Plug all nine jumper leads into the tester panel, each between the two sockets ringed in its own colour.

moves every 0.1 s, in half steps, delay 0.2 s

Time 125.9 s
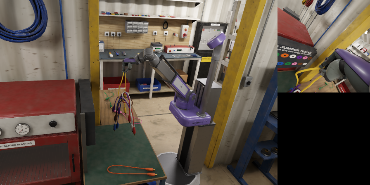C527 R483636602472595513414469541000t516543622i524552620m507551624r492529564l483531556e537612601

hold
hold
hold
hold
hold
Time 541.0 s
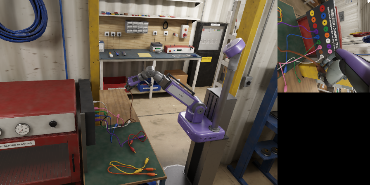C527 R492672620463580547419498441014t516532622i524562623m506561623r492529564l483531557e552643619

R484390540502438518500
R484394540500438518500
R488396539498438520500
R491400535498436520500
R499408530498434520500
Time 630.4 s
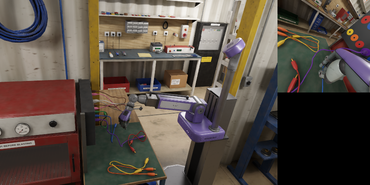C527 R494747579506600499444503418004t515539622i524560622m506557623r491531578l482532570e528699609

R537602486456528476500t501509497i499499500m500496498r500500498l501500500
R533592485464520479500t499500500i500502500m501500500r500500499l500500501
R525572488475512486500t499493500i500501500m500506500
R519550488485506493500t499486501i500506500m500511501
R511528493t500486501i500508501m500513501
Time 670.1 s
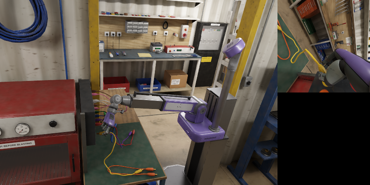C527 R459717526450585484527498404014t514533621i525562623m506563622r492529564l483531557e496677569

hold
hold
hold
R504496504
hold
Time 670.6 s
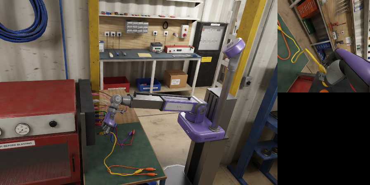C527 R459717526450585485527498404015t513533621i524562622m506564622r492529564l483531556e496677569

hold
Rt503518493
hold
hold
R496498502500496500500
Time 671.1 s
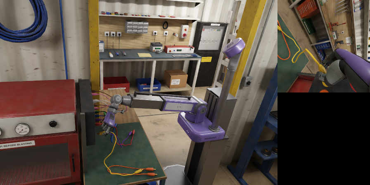C527 R459717526450585485527498404015t514533621i524563622m506564622r492529564l483531556e496677570

R492498503500494500500
R488498503500492498500
R490498501500494498500
R490498499
R492498499
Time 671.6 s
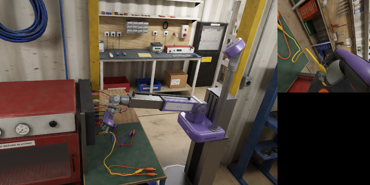C527 R457717526452586482532498405015t514533621i524563622m506564622r492529564l483531556e492677570

R492496499
R492496501
R494498501
R494498501t502520492i497488497m499488495
Rt502523491i497487497m499486494
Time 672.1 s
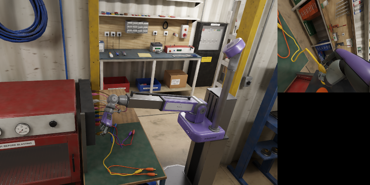C527 R455717525452586482532498405015t515533621i525563622m506563622r492529564l483531556e490677569

R500498502t502526489i497485496m499485493
hold
R500498504
hold
hold
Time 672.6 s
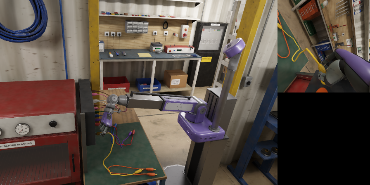C527 R455717525452586482532498405015t515533621i524563623m506563622r492529564l483531556e490677569

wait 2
R494498505
R490500505t504537479i497478492m499479489l500500501
R486500503t505541475i496476490m499477487
R484500502t505542474i495474490m498475487
R486500499t506543473i493476491
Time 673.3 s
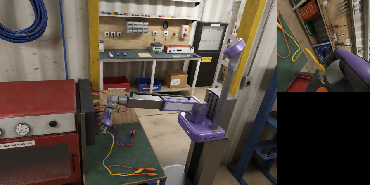C527 R454717526452586482532498405014t515533622i527561622m507563622r492529564l483531556e489677569

R488502501
R484502502i495474490
R480504502
R478504502
R478504500
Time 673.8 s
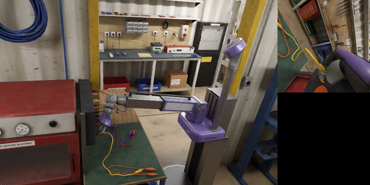C527 R453717525452586482532498405014t516534621i526562623m508563622r492529564l483531556e487677569

R474506500t506543471i493476491m497476488
R472506501
hold
Rt506542472i502472490m499475487
R476506502
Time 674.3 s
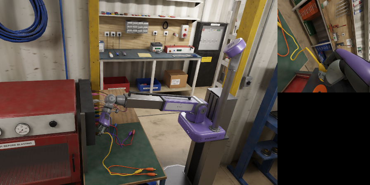C527 R452717525452586482533498406014t516535621i517565623m505563622r492529564l483531556e485677568

hold
hold
hold
hold
hold
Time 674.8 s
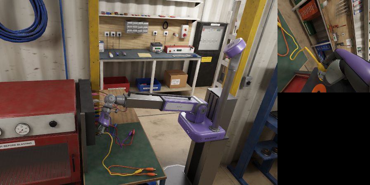C527 R451716525452586482533498406014t519535621i523565623m509564622r492529564l483531556e485677568

hold
hold
R488508505
R494506505
R499504506
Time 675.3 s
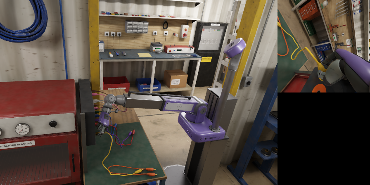C527 R451716525452586482533498405014t519535621i523565623m509564622r492529564l483531556e485677568

R503504506t503534481i498479493m497481491
Rt501513496i500493499m499493498r500500499
R500502504t501500500i500501500m500501500r500499500
Rt501500500r499500500
R498502504t501500500i499501500r500501500
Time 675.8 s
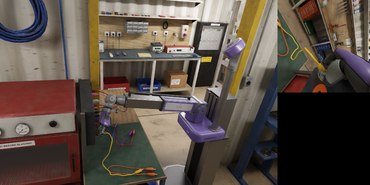C527 R451716525452586482532498405017t518533622i524566623m509565623r493529564l483531556e487677568

Rt501500499m500501500r500501500
Rt501498499i500503500m500502500
Rt500492499i500507499m500507499r500500503l500500504
Rt498490500i501508499m499508500r499500507
Rt497493501i501503499m498506500r499501506l500500509
Rt497498501i501499499m498501500l500499507
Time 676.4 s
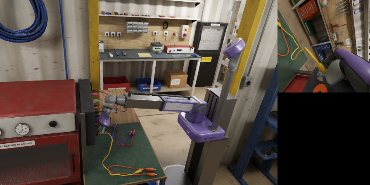C527 R451717525452586482532498405027t518528621i523571624m509570622r493529566l483531558e487677568

R506492503i500497500m499498500r499502507l500501508
R513484505i500498500m499497500r500500505
R527476509500502496500t500503500r500501505l500502505
R548472514501504492500t500504500i500496500m500496500
R570482515502508484500t500504500i500496500m500496500
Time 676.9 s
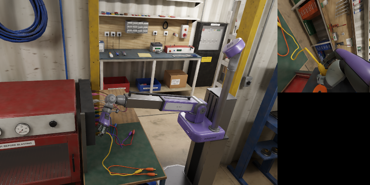C527 R452715525452586482532498405032t515524622i524571623m506572623r491531577l482532568e489675569

R588506514505512473500t500504500i500496500m500496500
R597532509505514465500t500504500i500495500m500496500
R599552503505516463500t500504500i500495500m500496500
R596566497504514461500t500504500i500495499m500496500
R596574491502514462500t500504500i500495499m500496500
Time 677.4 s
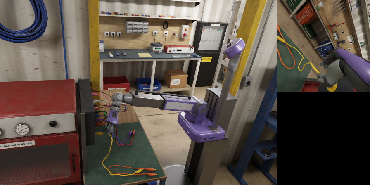C527 R473717528469594489522496403020t515530622i524565623m506566623r492532578l482532570e503677570

R589576487501512464500t499504500i500496499m500496500
R589580487500510462500t499504500i500499500m500496500
R587582488500508462500t500503500m500496500
R585582486499508464500t500504500m500496500
R585584486499506464500i500499500
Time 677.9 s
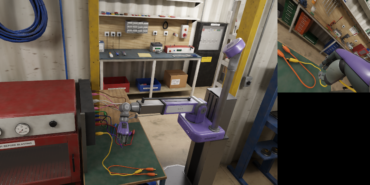C527 R497737525500600492509493401009t515536622i524560622m506560623r492532578l482532570e514694567

R585586486499506464500t500502500
R583586486499506464500
R581584488497504464500i500501500
R573578491497502468500t501506498i499497500m500497499r500499498l500500499
R564572492498502476500t500500501i500499500m500500501r500500499l500500501
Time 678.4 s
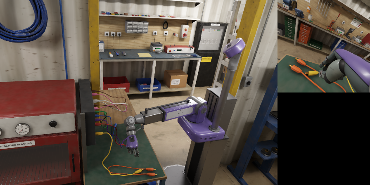C527 R520760521531595491500490400004t515539622i524559622m506557623r492532578l482532570e524717565

R546556496499502486500t500494500i500502500m500505500
R532538499499502492500t499489501i501507501m500510501
R516520500t500487500i500510501m500512500
Rt500489500i500510500m500511500
Rt500492500i500507500
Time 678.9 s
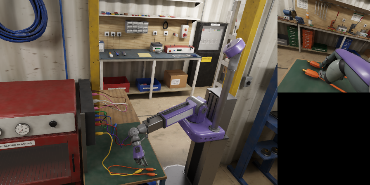C527 R533775519545588489497489401013t515534622i524562623m506562623r492532578l482532570e529731565

Rm500503500
hold
hold
hold
hold
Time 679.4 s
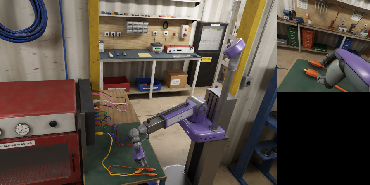C527 R533775519545589489497489401031t515524622i524571623m506571623r492532578l482532571e529731564

R500500502
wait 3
R510506503500496500500
R520516504498494498500
R526524503498492498500
R524528504500494498500
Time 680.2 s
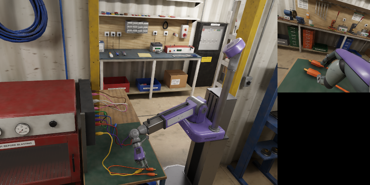C527 R535777519546588489499489401031t515524622i524571623m506571623r492532578l482532571e530732564

R516528502500496498500
R510528503500496500500
R504522502
R502514502t500503500i500498500m500498500
R500508502t500506500i500494500m500495500
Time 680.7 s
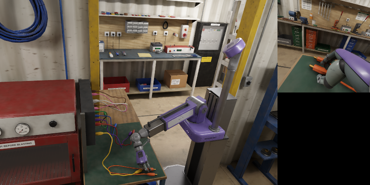C527 R539784519547588491503488401031t515524622i524571623m506571623r492532578l482532571e532739564

R502504500m500495500
R502504498i500494500m500495500
Rt498504500i500499500m500495500
R502502500t498504500m500495500
Rt498504500m500495500
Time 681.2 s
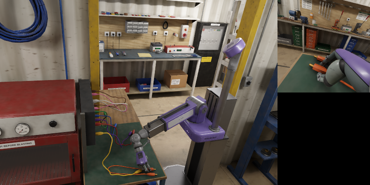C527 R539785519547588491503488401020t517530622i524565623m506565623r492532578l482532571e532739563

Rt499504499i499495499m500497499
Rt500516494i499489498m499492497r500499497l501500498
Rt502526488i498484496m499487494r500499496l502499496
Rt503529486i498484496m499485493r500499496
Rt503529486i497483495m499484492r500499496l502499496
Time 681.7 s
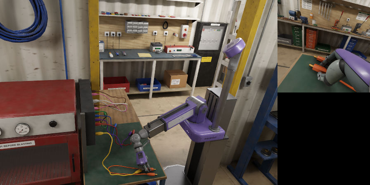C527 R539785518547588491503488401016t516532622i524563623m506563623r492531576l482532569e532739563

Rt503528487m499484493r500499496l502499496
Rr500499496
R500500504r500499496l501499496
R500490504r500499496l501500497
R498474504500502500500
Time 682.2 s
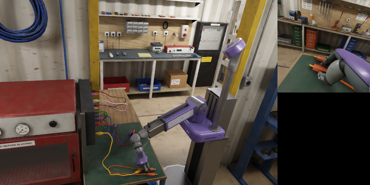C527 R539785518547588491503488401015t516533622i524563623m506563623r492530571l484530563e532739563

R494446505500508500500t503525489i498485496m499486494r500499496l500500498
R487422509500518500500t502520492i499488497m499489496r500499496l500500498
R471408517502534500500r500499496
R456404524502550500500t503524490i498487497m500488495r500500496l500501499
R446412527502562500500t504527488i497486496m500486494l500501499
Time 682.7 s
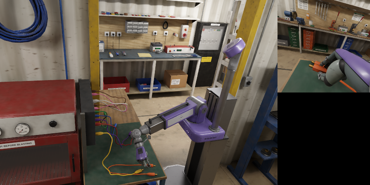C527 R536771520545588486491489401015t515532622i524562623m506562623r492528567l483530558e534727567

R443426530502566500500t505530486i497485496m500485493
R441436530502568500500r499501498
R439440530502570500500
R440444528502570500500
R440446528502572500500
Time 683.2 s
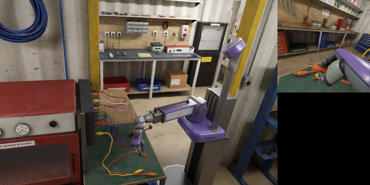C527 R520752526532588466439492421015t516532622i524561623m507562623r492529564l483531557e541711578

R440446528502572500500
R442448526502570500500
R442450524502570498500
R440450524500572498500
R438450524500572500500
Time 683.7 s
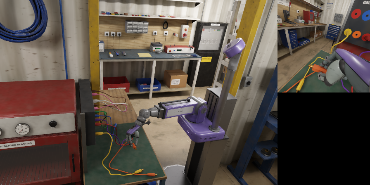C527 R504739532509589455404494471015t516532622i524561623m507562623r492529564l483531557e548700578

R438450522502572500500
R438452520502572498500
R437452518502570498500
R435454518502570498500t506530485r500500498l501500500
R433452516500572500500
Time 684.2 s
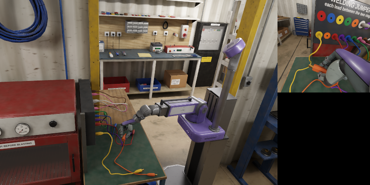C527 R488727537483589458405497532015t516532622i524561623m507562623r492529564l483531557e545689566

R431454513500572500500
R429456509500572498500
R424458505500570498500
R424464501500568498500
R429480497500560498500
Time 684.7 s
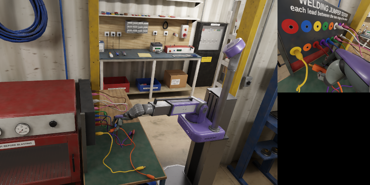C527 R469716540463589474441499581015t517532622i524561623m507561623r492529564l483531556e527679548

R437496496500548498500
R455512496500530498500
R474518499500514500500
R490512501
hold
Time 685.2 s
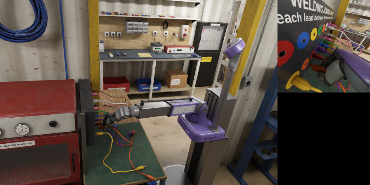C527 R455716539457589488473500596015t517532622i524561623m507561623r492529564l483531556e508677534

hold
hold
hold
hold
hold
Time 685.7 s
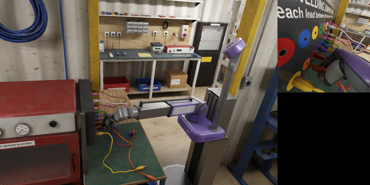C527 R455717539457589488473500596015t517532622i524561623m507561623r492529564l483531556e508678534

R496496502500500498500
R492494501502500496500
R488494499
R488496499
R488498499
R490498501
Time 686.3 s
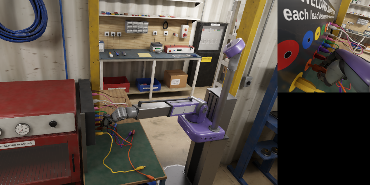C527 R453716539458590489473500596015t517532622i524561623m507561623r492529564l483531556e505677533

R492496501
R492496501
hold
hold
hold
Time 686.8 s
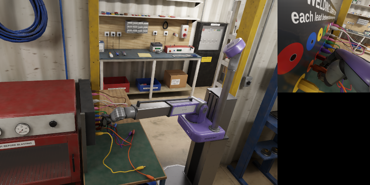C527 R451716538459590489473500596015t516531622i524561623m507562623r492529564l483531556e503677532

hold
R492500501t507541475i496479492m498479488l501500501
R490500499t508545470i496476491m498477486
R486500497m498476486
R486502497i499475490
R488502499i498474490
R488502497
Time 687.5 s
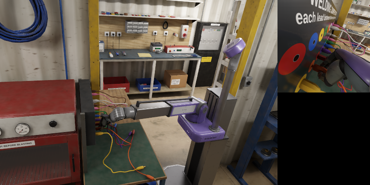C527 R450716537459590489473500596014t516533621i522562623m506562623r492529564l483531556e501677532

R484502498
R482502496
R479504494t507543472i498473490
R479504494
R479506494
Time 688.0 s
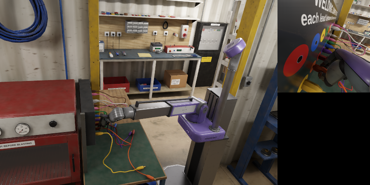C527 R449716537459590489473499596014t515533621i521562623m505562623r492529564l483531556e500677531

hold
hold
hold
hold
hold
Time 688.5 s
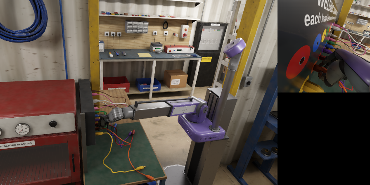C527 R448716537458590489474500597014t515533621i525561623m506562623r492529564l483531556e499677531

hold
R490502497
R496502498
R500500502
R503498506t505535481i495481494m499481491r500500499
Rt501513495i498493498m500494497l500500501
Rt499500500i500501500m500501500r499500500l499500500
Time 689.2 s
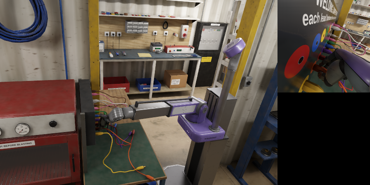C527 R448716537458590489474500596014t516532621i526561623m506562623r492529564l483531556e500677531

R500498504t499500500r499500500l500500499
Rt499500500m500501500r500500499l501500500
Rt499500499i500501500m500501500r501500500l501500500
Rt499499499i500503501m500503500
Rt499495499i499507500m500506499r500500503l500500502
Rt500492500i499508500m500509500r499499506l500500509
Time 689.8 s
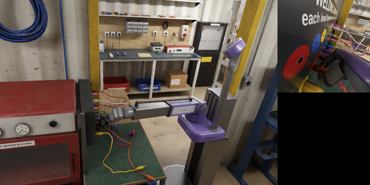C527 R448716537458590489473500596020t515529622i526564623m506564623r493529564l483531556e500677532

Rt500494500i498505500m500506500r499501509l500500507
Rt500498500m500502500r499501506l500501510
Rt500501500i499500499m500499500r500501504
Rr500501503
Rt500501501r500501503l500502504
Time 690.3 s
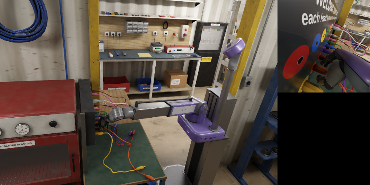C527 R448716538458590489473500596034t515523621i524571623m506572623r492529573l482531565e500677532

Rl500501502
Rr499501502l500501502
Rl500500502
hold
R506492503
R513482507
R530474515502496496500t500504500i500498500m500497500
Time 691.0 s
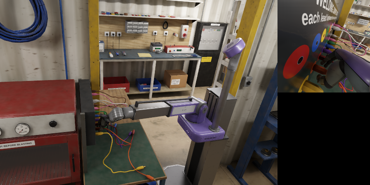C527 R448716538458590489473500596032t515524622i524571623m506571623r491531578l482532570e501677532

R553474527503490490500t500506500i500496500m500495500
R574486539508482483500
R587512552514476475500t500505500i500496500m500495500
R590536560517472470500t500505500i500496500m500495500
R589554566519470468500t500505500i500496500m500495500
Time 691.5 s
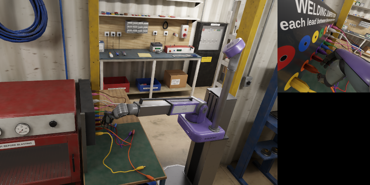C527 R460713543467594489464498593022t515529622i524567623m506566623r491531578l482532570e512673540

R583564566521470470500t500505500i500496500m500495500
R579572565523470472500t500504500i500496500m500495500
R575578565526470473500t500504500i500496499m500495500
R570582564526472475500i500496499
R569586566528472475500i500497499
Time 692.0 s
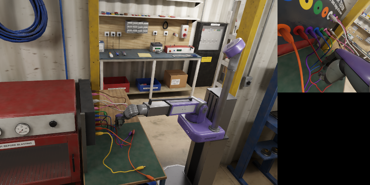C527 R483728559494600502440494580009t515536622i524562623m506559623r491531578l482532570e528686553

R569588566528472477500i500499500
R566590564530474479500i500501501
R564590564531474483500
R561592567531474483500i500499500
R557592569531474485500i500497499
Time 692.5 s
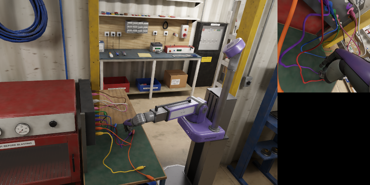C527 R500751576509596528421490561004t515538622i524559622m506556623r491531578l482532570e543708563

R543584572527478487500
R521568572521484492500
R502548560514490497500t500497500i500504501m500504500
R490528543t500493500i500508502m500508500
R490512525502498500500t500490500i500510502m500511500
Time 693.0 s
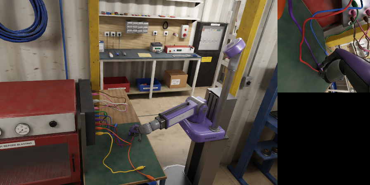C527 R511772595512585551410487542003t515538622i524556621m506556623r491531578l482532570e552727574

R495502513t500489500i500511501m500511500
Ri500507500
R500498502
hold
hold
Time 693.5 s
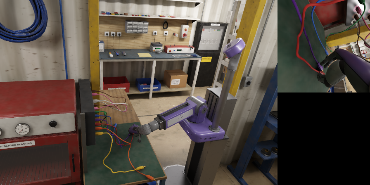C527 R509774599511584553410487540029t515526622i524570624m506570623r491531578l482532570e552729577

hold
hold
R498500500
hold
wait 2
B500499500
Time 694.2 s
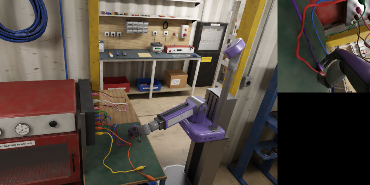C527 R509775599511584553410487540030t515525622i524570623m506570623r491531578l482532570e551729577

B503491500
B508477500
B513466500
B513465500
B510474500
hold
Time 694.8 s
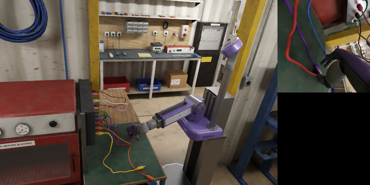C527 R503775608511584552410487540030t515525622i524570623m506570623r491531578l482532570e544729587

hold
hold
hold
hold
hold
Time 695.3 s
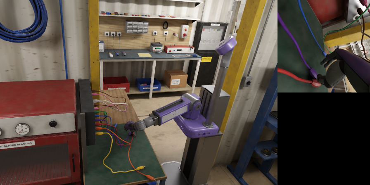C527 R500774611511584553410486540030t515525622i524570623m506570623r491531578l482532570e542729589

hold
R501508506
R503518510
R503526514
R503530514
